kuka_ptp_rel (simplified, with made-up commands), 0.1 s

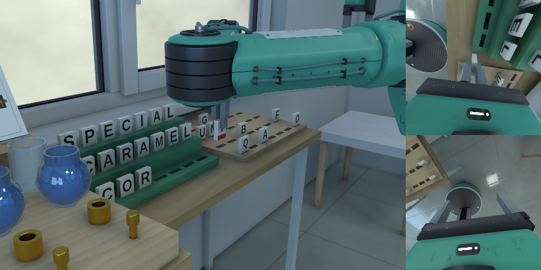R joints 115 53 -89 117 -67 101 -114, 467 -236 266, 0 0 -100, 0 -100 0, 110. L joints 82 76 -81 125 89 -92 -27, 446 363 79, 0 -1 -100, 97 23 0, 11. Torso joints 477. Base. Camera -266 1002 369, 73 -60 -32, -63 -78 2

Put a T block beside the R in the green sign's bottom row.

L: PTP_REL {A1 -0.81, A2 2.70, A3 0.17, A4 -1.07, A5 -0.14, A6 0.75, A7 -3.74}
L: GRIP(0.0)
